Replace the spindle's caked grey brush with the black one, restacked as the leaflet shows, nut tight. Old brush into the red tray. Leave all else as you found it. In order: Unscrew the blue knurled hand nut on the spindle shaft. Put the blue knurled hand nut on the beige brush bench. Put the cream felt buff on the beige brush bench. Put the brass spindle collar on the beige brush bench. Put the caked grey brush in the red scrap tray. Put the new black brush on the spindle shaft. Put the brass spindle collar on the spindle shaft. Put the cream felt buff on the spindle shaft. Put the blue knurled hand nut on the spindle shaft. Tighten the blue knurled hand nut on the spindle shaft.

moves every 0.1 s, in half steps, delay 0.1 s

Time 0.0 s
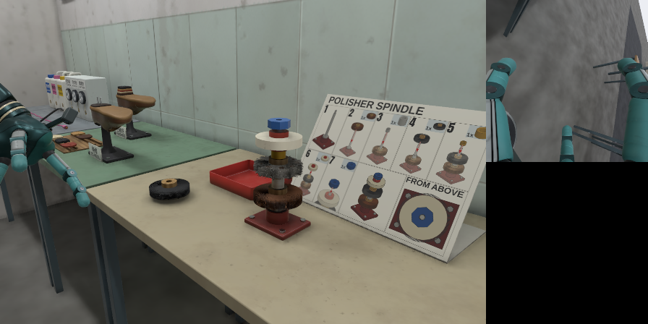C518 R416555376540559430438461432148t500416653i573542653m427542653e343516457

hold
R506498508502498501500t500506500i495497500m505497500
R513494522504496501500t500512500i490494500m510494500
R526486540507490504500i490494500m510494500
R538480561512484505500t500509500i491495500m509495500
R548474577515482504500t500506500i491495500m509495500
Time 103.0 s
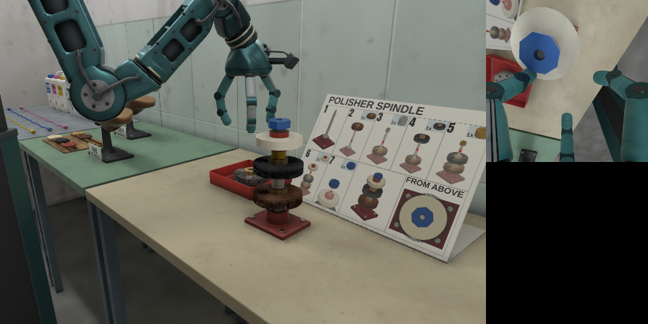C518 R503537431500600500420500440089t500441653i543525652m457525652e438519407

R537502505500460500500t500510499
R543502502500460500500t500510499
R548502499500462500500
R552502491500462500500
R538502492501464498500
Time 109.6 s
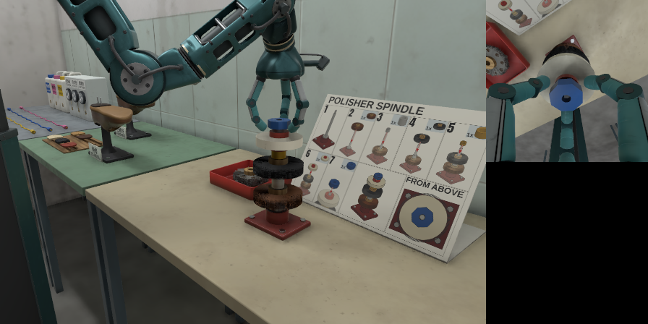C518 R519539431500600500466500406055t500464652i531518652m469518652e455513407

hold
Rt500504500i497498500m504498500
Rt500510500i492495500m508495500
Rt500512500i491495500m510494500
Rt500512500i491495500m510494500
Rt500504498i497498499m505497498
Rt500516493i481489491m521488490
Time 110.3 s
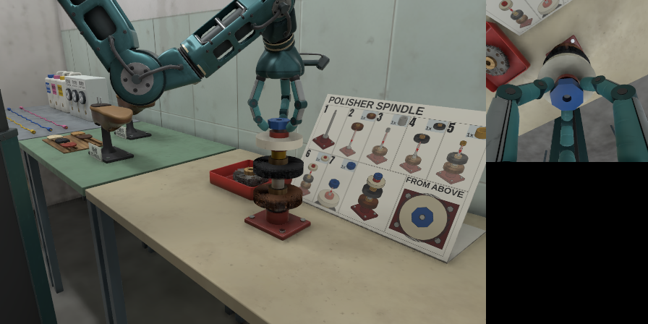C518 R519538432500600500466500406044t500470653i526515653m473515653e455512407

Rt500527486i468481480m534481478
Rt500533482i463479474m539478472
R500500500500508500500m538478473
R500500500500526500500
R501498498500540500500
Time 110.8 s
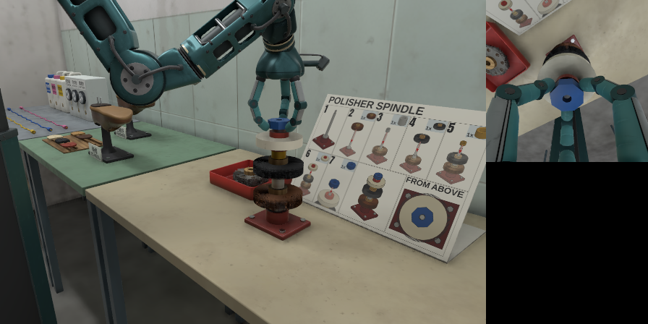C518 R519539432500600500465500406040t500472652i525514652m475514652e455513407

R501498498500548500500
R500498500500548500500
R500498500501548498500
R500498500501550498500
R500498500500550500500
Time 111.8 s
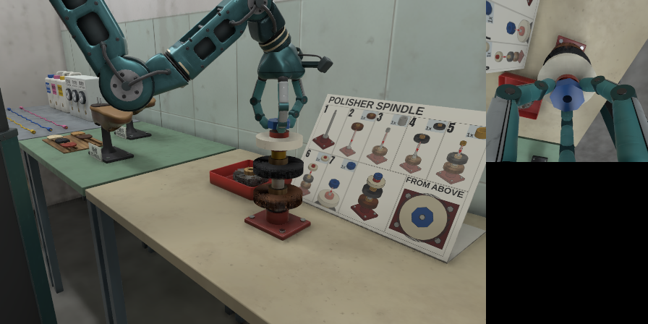C518 R519539432500600500415500448040t500472652i525514652m475514652e449515409

hold
Rt500526488i468482481m533481479
Rt500511496i485492494m515491494
Rt500499500i500500501m500500501
Rt500499500i501500500m499500500
R500500500500504500500t500499500i501501500m499501500
Rt500499499i502501499m499501499
Rt500497499i504502499m496502499
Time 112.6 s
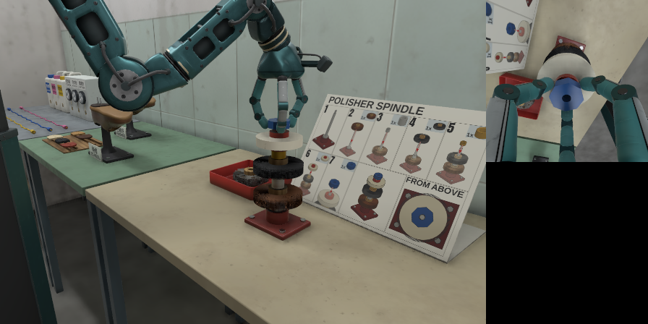C518 R519539431500600500414500449045t500469652i526515652m473516653e449515409

Rt500495500i504503500m495503499
Rm497502500
hold
R500500500500498500500
R500500500500468500500
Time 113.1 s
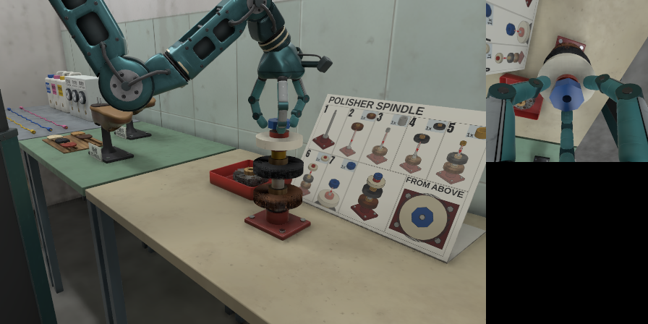C518 R519539432500600500414500449054t500465652i530518652m469518652e449515409

R500500500500432500500
R501500498500412500500
R501500498500408500500
R501500498502438501500
R500500500502474501500
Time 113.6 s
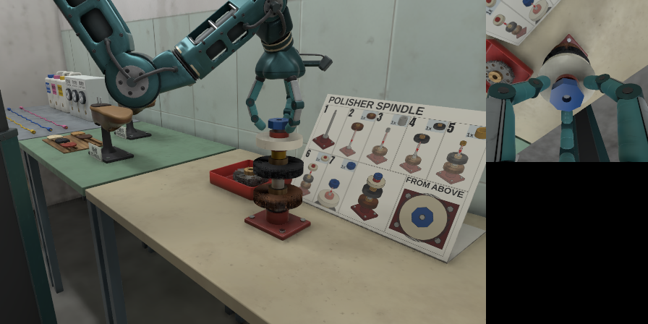C518 R519539431500600500456500410055t500464652i531518652m469518652e454513407

hold
hold
Rt500501500i499500500m501499500
Rt500506500i494497500m506496500
Rt500511500i490494500m510494500
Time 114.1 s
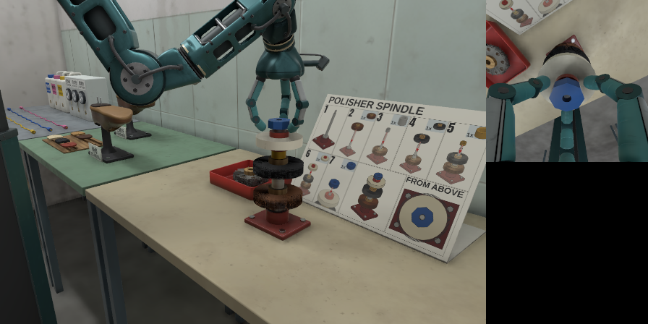C518 R519539432500600500467500406055t500465652i531518652m469518652e455512407

Rt500511500m510494500
Rt500499500i493496500m501499500
Rt500509496i488493495m513492494
Rt500522490i474485485m528484484
Rt500533483i463479473m539478473
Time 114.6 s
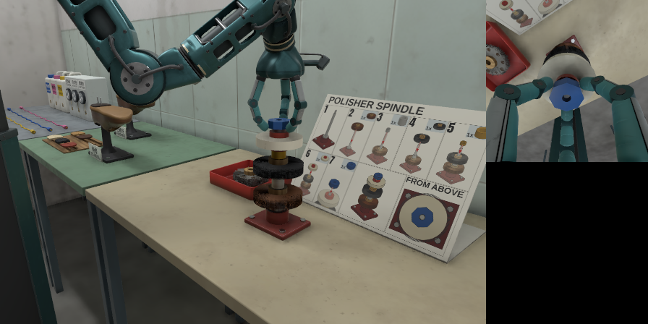C518 R519538431500600500467500406045t500469653i526515654m473516654e455512407

R499500502500502500500
R499498502500516500500i465480475
R499498502500534500500
R499498502500546500500i465480476
R500498500498550499500
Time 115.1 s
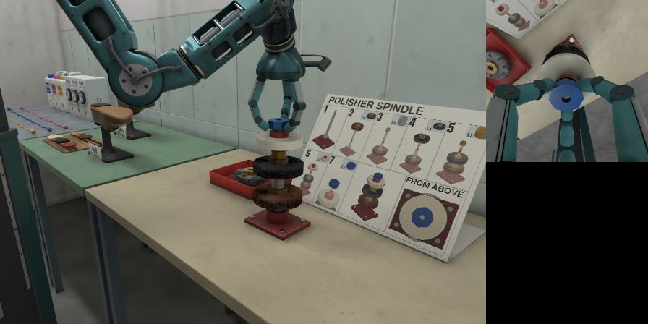C518 R519539431500600500460500408041t500471652i524514652m475515652e454513407

R500498500498550499500
R500498500500550500500
R500498500500552500500
R500498500500550500500
R500498500501538498500
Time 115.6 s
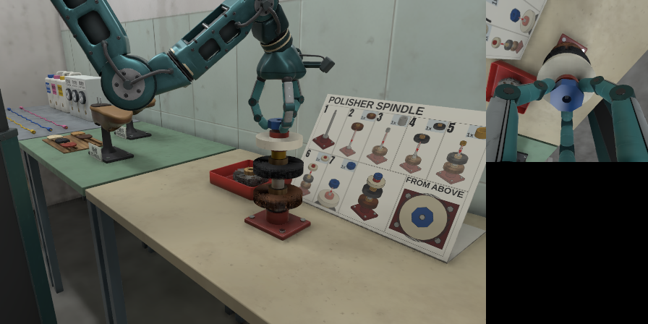C518 R519539431499600500423500436039t500472651i524514652m475514652e450515408

hold
hold
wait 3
R500496500
hold
hold
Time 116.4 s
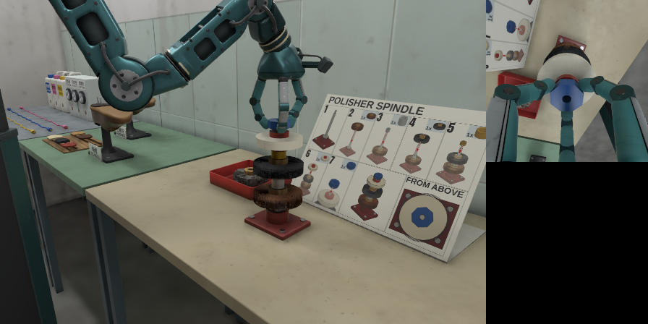C518 R519539431500600500416500446039t500472651i524514652m475514652e449515409

R500496500500510500500t500518493i477487488m524486488
R500496500500512500500t500503499i496497499m505497499
R500496500500514500500t500499500i501500500m499500500
Rt500499500
R500498500500510500500t500499499i501501499m499500499
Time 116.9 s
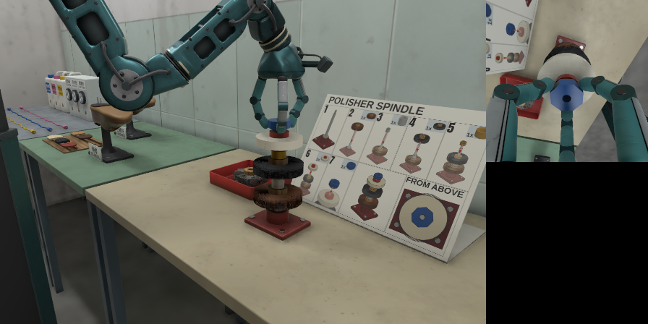C518 R519539431500600500414500450043t500470652i525515652m474515653e449515409

R500494500t500498499i501501499m499501499
R500482500500504500500t500492500i507504500m494504500
R500470500t500485501i514508500m488507500
R497464500500500497500t500482501i516510500m484509500
R497458500501496493500t500488501i512507500m488507500
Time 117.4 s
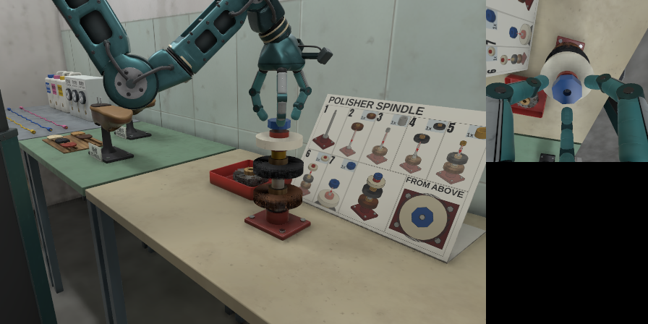C518 R519535431500600501411500454058t500462652i532518652m468519652e450514410

R496452499502490486500m494504500
R490450497502484478500
R484452494502482473500
R478456492503480471500
R474462491503480471500
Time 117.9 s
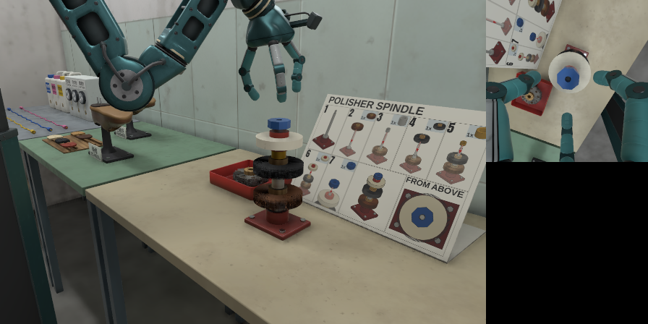C518 R517521431519598503419517444083t500450653i543525652m457525652e449515409

R469468490504480470500
R465478489505480473500
R463484488505482475500
R469490490503488481500
R480494493502492488500
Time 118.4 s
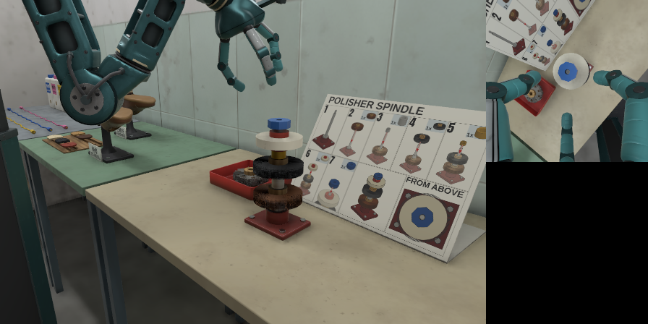C518 R509514428542590512438538432083t500450653i543525652m457525652e435520404

R491498498
hold
R502502501500500500500
hold
hold
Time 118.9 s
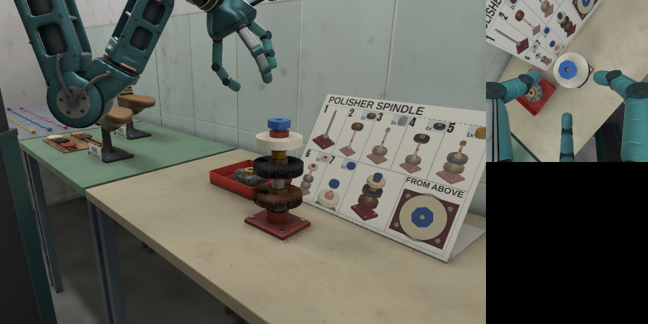C518 R507513428545588514441541431083t500450653i543525652m457525652e430521403

hold
hold
hold
hold
hold
hold
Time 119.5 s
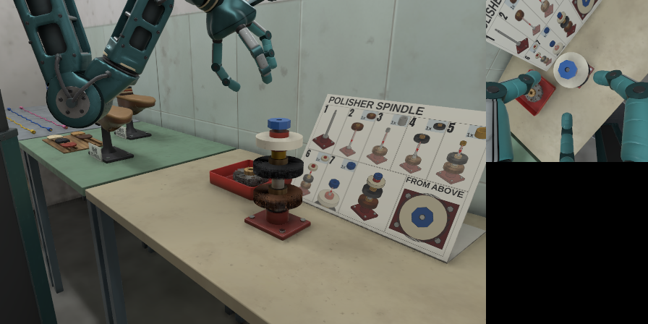C518 R507513428545588514441541431083t500450653i543525652m457525652e430521403

hold
hold
hold
hold
hold
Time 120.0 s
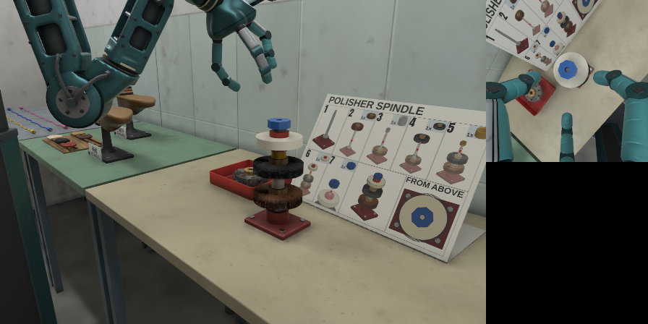C518 R507513428545588514441541431083t500450653i543525652m457525652e430521403

hold
hold
hold
hold
hold
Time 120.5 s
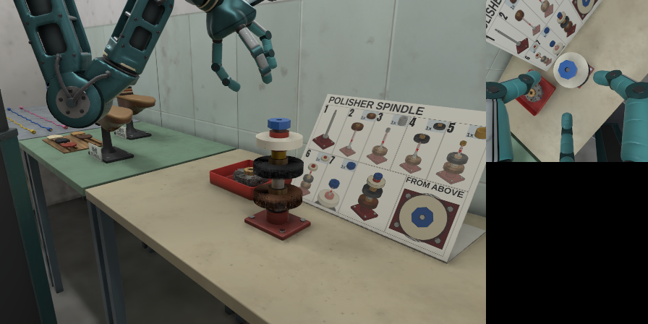C518 R507513428545588514441541431083t500450653i543525652m457525652e430521403

done
